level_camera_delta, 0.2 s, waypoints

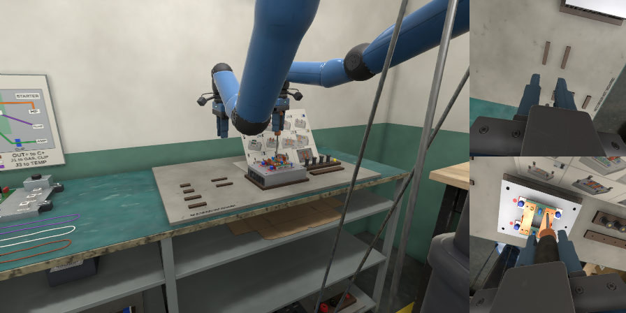R 179 158 951, 0 100 0, 62 0 79, 30. L -49 169 893, -2 100 7, 43 7 -90, 24. Base. Camera 386, 0 28 96, 100 1 0

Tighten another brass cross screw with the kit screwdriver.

R500502500500558500490 L500500500 B500500500
